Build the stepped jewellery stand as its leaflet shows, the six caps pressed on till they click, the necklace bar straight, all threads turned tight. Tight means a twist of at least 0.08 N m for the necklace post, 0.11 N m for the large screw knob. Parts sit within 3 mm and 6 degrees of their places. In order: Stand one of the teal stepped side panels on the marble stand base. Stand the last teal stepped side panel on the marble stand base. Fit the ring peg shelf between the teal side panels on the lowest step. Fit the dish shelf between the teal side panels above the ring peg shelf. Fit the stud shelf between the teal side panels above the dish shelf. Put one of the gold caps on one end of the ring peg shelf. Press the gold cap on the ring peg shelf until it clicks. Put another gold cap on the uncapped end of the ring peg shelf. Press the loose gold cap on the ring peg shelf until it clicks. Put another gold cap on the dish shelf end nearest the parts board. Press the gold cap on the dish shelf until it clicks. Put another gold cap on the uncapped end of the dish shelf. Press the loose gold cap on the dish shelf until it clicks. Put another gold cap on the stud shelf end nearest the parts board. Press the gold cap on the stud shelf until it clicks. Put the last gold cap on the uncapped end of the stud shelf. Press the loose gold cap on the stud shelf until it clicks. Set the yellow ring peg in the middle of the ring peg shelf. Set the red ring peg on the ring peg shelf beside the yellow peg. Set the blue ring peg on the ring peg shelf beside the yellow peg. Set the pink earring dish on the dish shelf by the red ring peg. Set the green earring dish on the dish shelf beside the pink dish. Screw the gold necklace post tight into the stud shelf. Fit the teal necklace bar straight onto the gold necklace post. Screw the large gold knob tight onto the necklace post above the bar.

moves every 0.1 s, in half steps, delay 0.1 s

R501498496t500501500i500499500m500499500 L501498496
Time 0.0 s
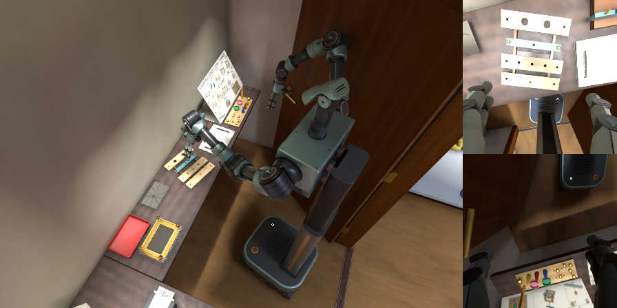C555 R566817577500600500440500420126t500425646i512574647m488574647e617701553 L450825493500600500561500580126t500575645i512426647m488426647e505788439

R501494496t500509500i500491500m500491500 L499502492502498502500
R502488498t500512500i500488500m500488500 L496508484
R501486496t500511500i500489500m500489500 L492520473507496505500
Rt500508499i500490499m500490499 L488532459509492507500
Rt500507500i500489500m500489500 L491542447509492509500
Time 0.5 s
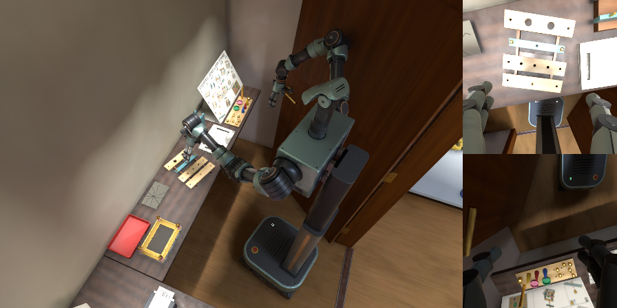C555 R566815577500600500440500420109t500436646i512562647m488562647e618701553 L449827491498600502559499581126t500575645i512426647m488426647e506791436

Rt500506500i500489500m500489500 L492546441507492509500
Rt500506500i500488500m500488500 L500550437507492509500
Rt500507500i500489500m500489500 L505548435505492509500
Rt500508500i500489500m500489500 L513550432503494508500
Rt500508500i500488500m500488500 L518552427503494508500
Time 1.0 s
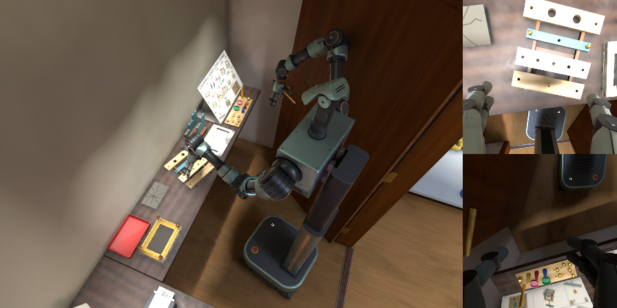C555 R566815577500600500440500420080t500447646i512544647m488544647e618701553 L448841474489599509552498585126t500575645i512426647m488426647e513804423

Rt500509500i500488500m500488500 L526554424501496506500
Rt500509500i500488500m500488500 L531554419499496506500
Rt500509500i500488500m500488500 L539552418
Rt500510500i500488500m500488500 L545552415496498503500
Rt500512500i500494500m500494500 L551550414
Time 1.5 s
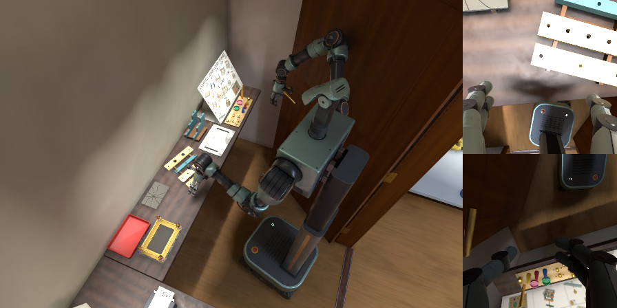C555 R566815577500600500440500420050t500460646i512527647m488527647e618701553 L456855454484598509550500587126t500575645i512426647m488426647e526815404

Rt500512500i500495500m500495500 L557548414494500503500
Rt500513500 L563544413494502501500
Rt500503499i500495499m500495499 L573544409494502499500
Rt500510496i500491497m500491497 L578540407492504497500
Rt500504499i500498499m500498499 L584536406491504495500
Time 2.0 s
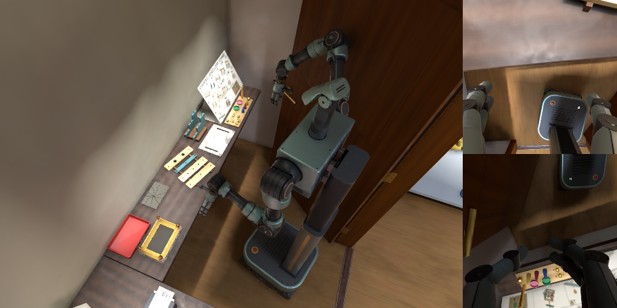C555 R566815577500600500440500420028t500475645i512520646m488520646e618701553 L472868431483598504550505586126t500575645i512426647m488426647e543817382

Rt500502501i500503501m500503501 L590530405491506493500
Rt500499502 L594526407491506493500
L598522406491506491500
L599516410490506489500
L586508422490506489500
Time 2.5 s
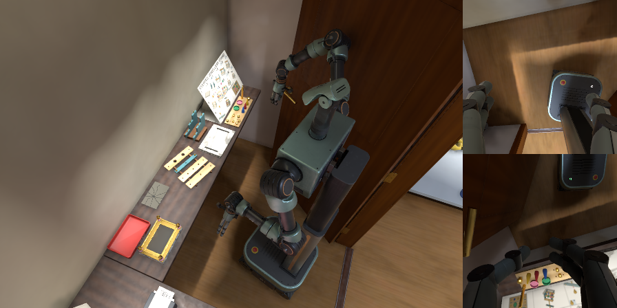C555 R566815577500600500440500420025t500478646i512520647m488520647e618701553 L494875408488599497555509583126t500575645i512426647m488426647e562809360

L565504443493504493500
L538502467497502494500
L516500486
hold
hold
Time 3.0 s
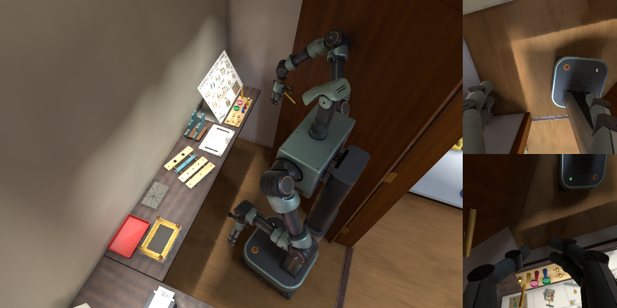C555 R566815577500600500440500420026t500478646i512521647m488521647e617701553 L509876396494600493558509581126t500575645i512426647m488426647e570801349

hold
hold
hold
R503494495 L501498496
hold
R501496496
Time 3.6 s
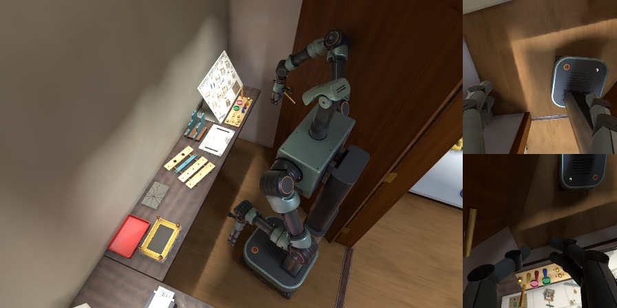C555 R566815577500600500440500420026t500478646i512521647m488521647e618701553 L509876396495600493558509581126t500575645i512426647m488426647e570801349

hold
hold
B501500503
B503499513
B506498527
B510497540
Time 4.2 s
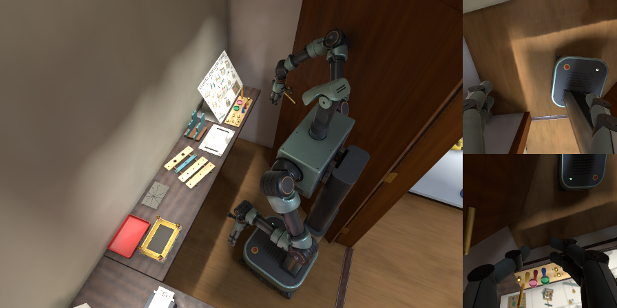C555 R564815576500600500441500419026t500478646i512521647m488521647e616701553 L509876394495600493557509582126t500575645i512426647m488426647e571800348

B513497552
B516496563
B517496569
B519496575
B518496576
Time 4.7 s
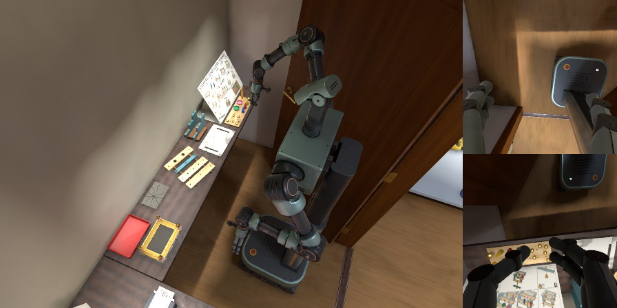C555 R529815574500600500458500409026t500478646i512521647m488521647e585701562 L512876385496600492539509591126t500575645i512426647m488426647e582800352

B518496575
B517496569
B515497562
B513497554
B510497541
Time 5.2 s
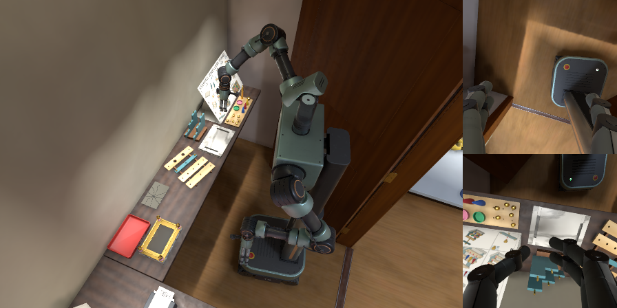C555 R484815560500600500484500401026t500478646i512521647m488521647e542701563 L518876373499600491514509599126t500575645i512426647m488426647e594800359

B507498528
B503499515
hold
hold
hold
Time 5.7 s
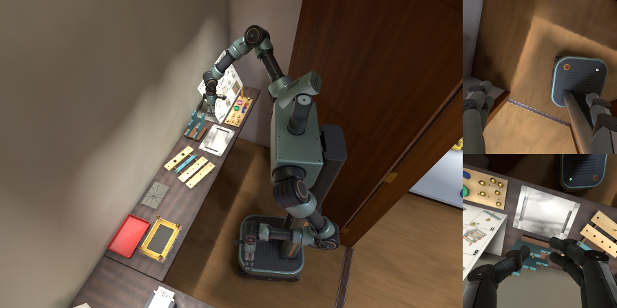C555 R470815552500600500493500400026t500478646i512521647m488521647e527701561 L520876369500600491505509599126t500575645i512426647m488426647e598800363

hold
hold
hold
hold
hold
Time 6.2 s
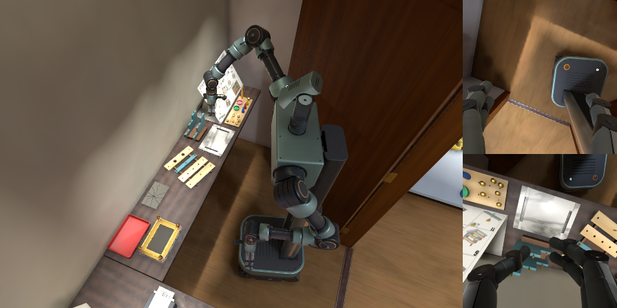C555 R471815552500600500493500400026t500478646i512521647m488521647e527701560 L521876369499600491505509599126t500575645i512426647m488426647e598800363

hold
hold
R500496502500504500500
R501492508500508502500
R502490516501512504500
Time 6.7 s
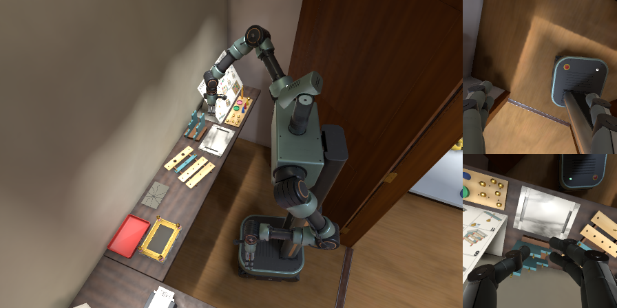C555 R471814553500600500492500400026t500478646i512521647m488521647e527701560 L521876369499600491505509599126t500575645i512426647m488426647e598800363

R503488522499514504500
R503486526499520504500
R504486530499526506500
R505488534499528506500
R505488536499532506500
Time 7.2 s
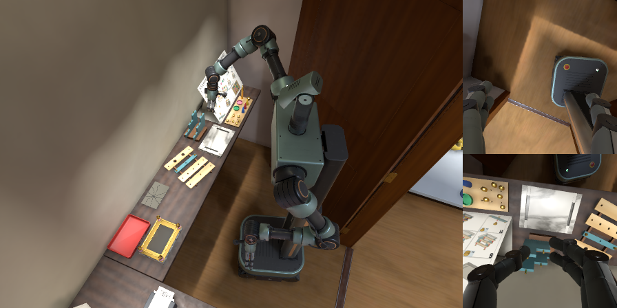C555 R471812559496600499475498403026t500478646i512521647m488521647e536706567 L521876369499600491505509599126t500575645i512426647m488426647e598800363

R505490536497534506500
R507494533497536508500
R506498531495540509500
R506504527495540507500
R503508524493542505500
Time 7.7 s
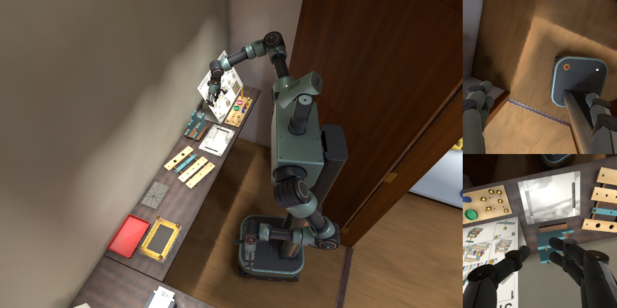C555 R471810569489599498446492416026t500478646i512521647m488521647e551721575 L521876369499600491505509599126t500575645i512426647m488426647e598800363

R500512518493542505500
R497514510493540505500e523584505
R495518505490540503500e520586497
R494518499490540503500e509586495
R491520493490536501500e507582489
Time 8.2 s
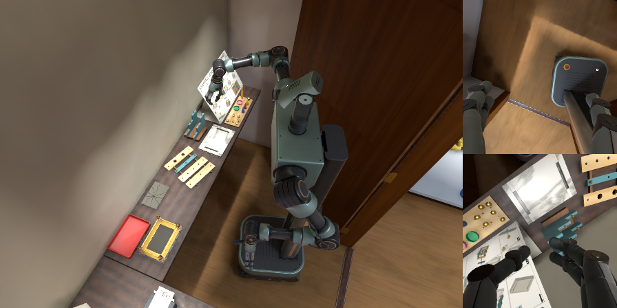C555 R471814573483598495419483443026t500478646i512521647m488521647e559743576 L521876369499600491505509599126t500575645i512426647m488426647e598801363

R488518487490534501500
R486518486492530501500
R486514484492526501500
R485514482492522499500
R487510482494520499500
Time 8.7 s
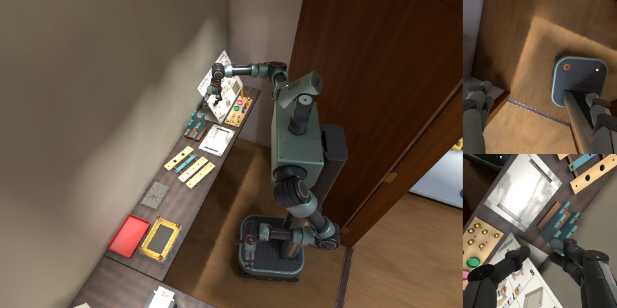C555 R467819571480598492407479471026t500478646i512521647m488521647e558762573 L521876369499600491505509599126t500575645i512426647m488426647e598801363

R490506483496516501500
R492504487496510501500
R497502490498506500500
hold
hold
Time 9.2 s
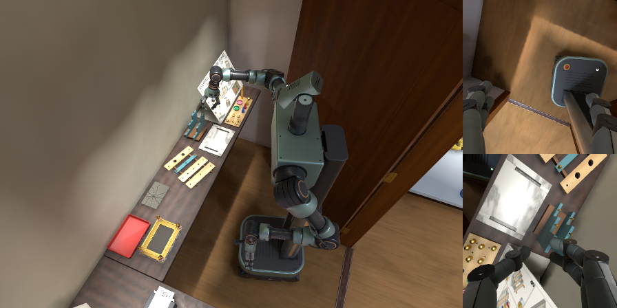C555 R464822568480597490404478484026t500478646i512521647m488521647e555770569 L521876369499600491505509599126t500575645i512426647m488426647e598801363

hold
R493506495500508498500
R483516492499516494500
R472526488501526492500
R465530482503532490500
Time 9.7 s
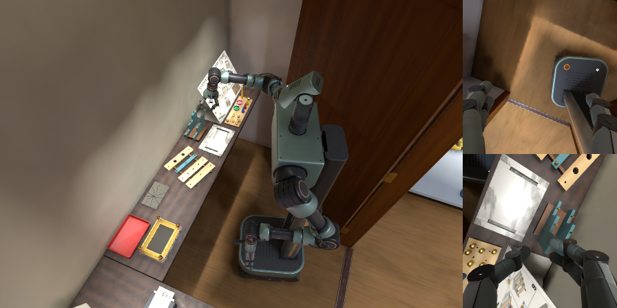C555 R463824567481598491403480490026t500478646i512521647m488521647e552776566 L521876369499600491505509599126t500575645i512426647m488426647e598801363

R463534481502536488500
R463534481503536490500
R465534481505534489500
R467536480505534491500
R469536482505532491500
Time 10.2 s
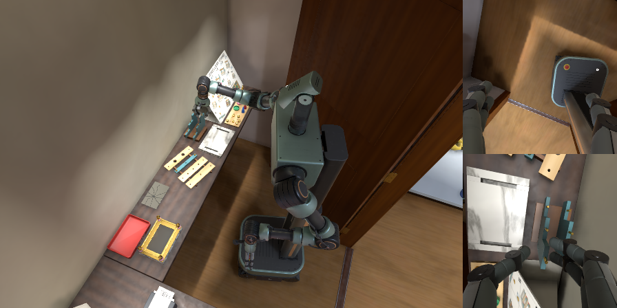C555 R453833563489599497403490521026t500478646i512521647m488521647e536792550 L521876369499600491505509599126t500575645i512426647m488426647e598801363

R472536486505528493500
R481530491505520495500
R491522495504510497500
R500518498
R502518498
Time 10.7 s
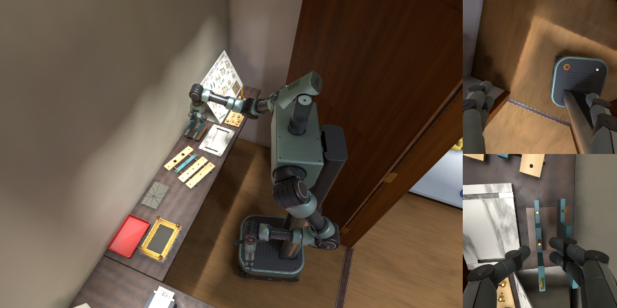C555 R446843560495600502409495541026t500478646i512521647m488521647e526796540 L521876369499600491505509599126t500575645i512426647m488426647e598800363

R504510497500500502500
hold
R502498500
hold
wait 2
R502512500
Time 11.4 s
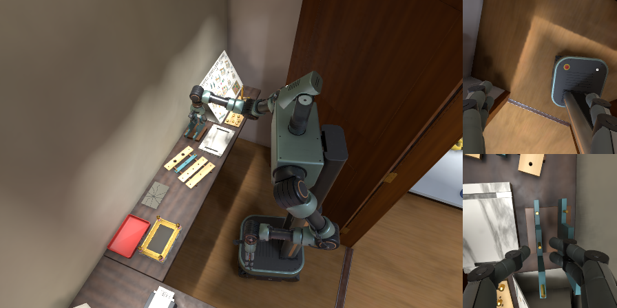C555 R447845560494600502409494541026t500478646i512521647m488521647e526796539 L521876369499600491505509599126t500575645i512426647m488426647e598800363

R502528500500502500500
R502540500
R502542500
R502534500
R502524498
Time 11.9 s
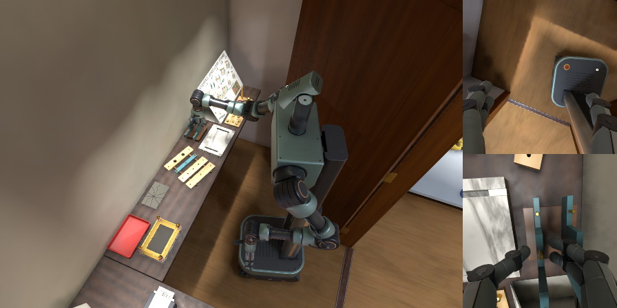C555 R447854561495600502409494542026t500478646i512521647m488521647e526798537 L521876369499600491505509599126t500575645i512426647m488426647e598800363

R502510498
hold
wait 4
R500496500
hold
hold
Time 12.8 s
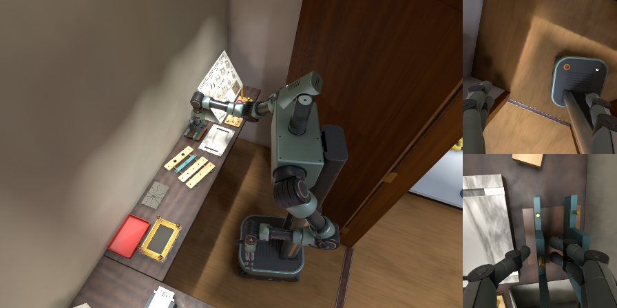C555 R447857560495600502409494542026t500478646i512521647m488521647e526798536 L521876369499600491505509599126t500575645i512426647m488426647e598800363

R502498500
hold
Rt500504500i500495500m500495500
Rt500505500i500494500m500494500
Rt500505500
Rt500505500i500494500m500494500
Rt500505500i500494500m500494500
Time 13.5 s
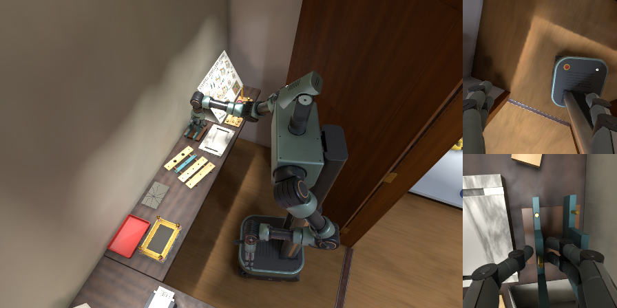C555 R446856561495600502409494542015t500483646i512516647m488516647e526798536 L521876369499600491505509599126t500575645i512426647m488426647e598800363

Rt500505500i500494500m500494500
Rt500505500i500494500m500494500
Rt500501499i500498499m500498499
Rt500509496i500493497m500492497
Rt500518491i500486493m500486493
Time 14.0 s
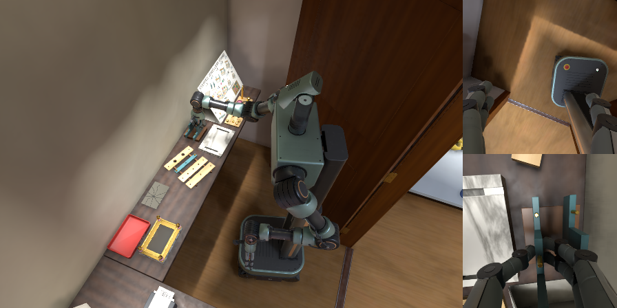C555 R446856561495600502409494542007t500486646i512510647m488511647e526798536 L521876369499600491505509599126t500575645i512426647m488426647e598800363

R502496498t500525487i500482491m500481491
R502484498i500482491m500482491
R502472498m500481491
R503466495500496500500i500481491
R507466491500488500500
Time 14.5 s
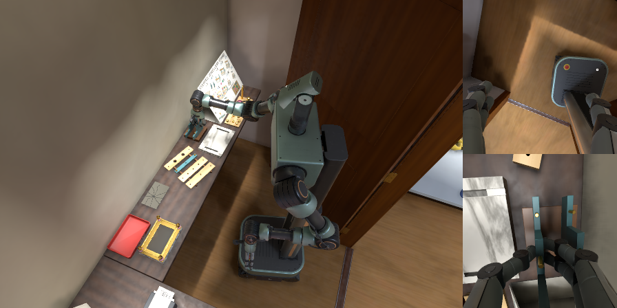C555 R446854561495600502409494542004t500489645i512510646m488510647e526798537 L521876369499600491505509599126t500575645i512426647m488426647e598800363

R513470480500474500500
R520476469498460498500
R525482462498450498500
R525486462498448500500
R525490462498448500500
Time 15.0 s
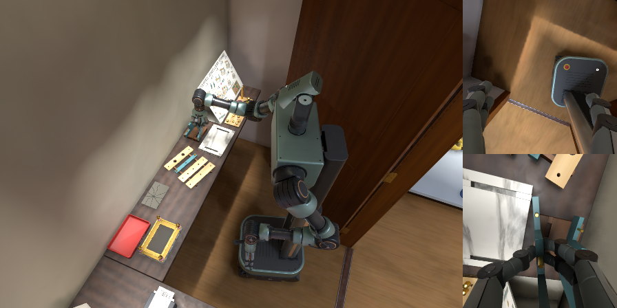C555 R451847554495600500401495510004t500488645i512509646m488510647e530799538 L521876369499600491505509599126t500575645i512426647m488426647e598800363

R525490462498448500500
R525490460496446501500
R525490460496448503500
R527490460498448502500
R527490460498448502500
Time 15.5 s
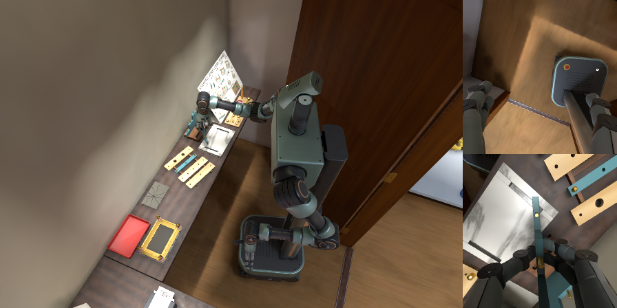C555 R457845543494600495408493462004t500488645i512509646m488510647e537802538 L521876369499600491505509599126t500575645i512426647m488426647e598801363

R525490460496448503500
R525490460497448505500
R525490460499448504500
R525492462498448502500
R523498465498452498500
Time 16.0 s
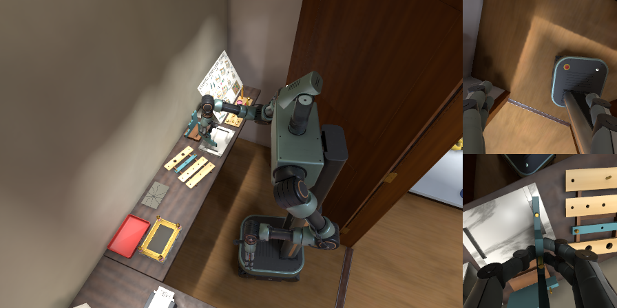C555 R462843534495599491433490427004t500488645i512509646m488510647e543805536 L521876369499600491505509599126t500575645i512426647m488426647e598801363

R520502467499458494500
R513506478503472492500
R506510487505486491500
R503514495503494494500
R502516500
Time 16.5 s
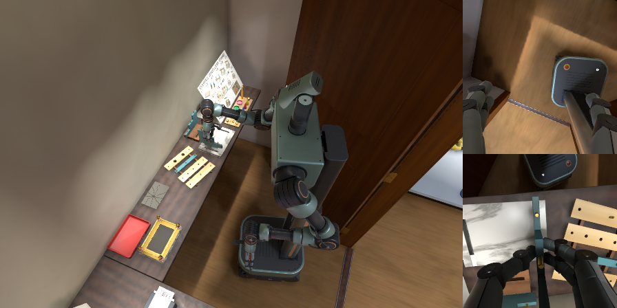C555 R467845527503600491459494409004t500488645i512509646m488510647e542808530 L521876369499600491505509599126t500575645i512426647m488426647e598801363

R502512500
hold
hold
hold
R502508500500502502500
R502518500501502504500
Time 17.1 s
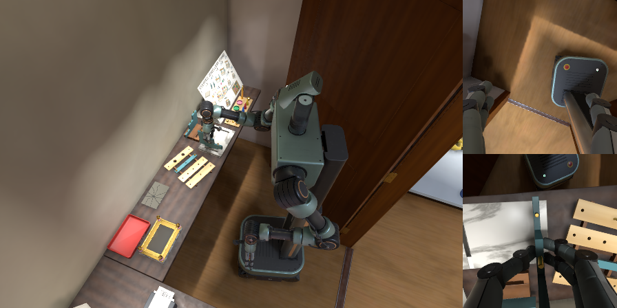C555 R467848527504600491459494409004t500488645i512509646m488510647e541809528 L521876369499600491505509599126t500575645i512426647m488426647e598801363

R504520499
R502518498500500502500
R502514498500500502500
R502510500
R502506500
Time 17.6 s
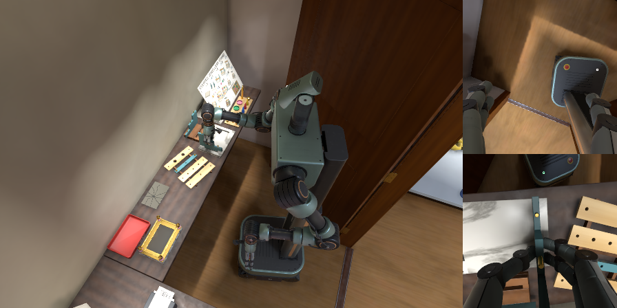C555 R467853527502600492459493409004t500488645i512509646m488510647e543809527 L521876369499600491505509599126t500575645i512426647m488426647e598801363

R500504500
R498502500
R496500501500500502500
R500500500503500508500
R508502497506500511500
